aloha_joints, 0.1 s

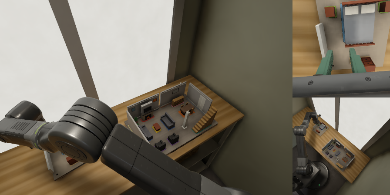R joints -38 63 43 0 74 37, 643 381 94, 0 0 -100, 3 -100 0, 33. Torso joints 445. Base. Camera 123 221 731, 60 -38 -70, -55 -83 -2
[-0.671, 1.102, 0.746, 0.001, 1.296, 0.645, 0.30, 0.445, 0.000, 0.000, 0.000]

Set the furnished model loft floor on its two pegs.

[-0.695, 1.094, 0.772, 0.004, 1.277, 0.668, 0.30, 0.445, 0.000, 0.000, 0.000]
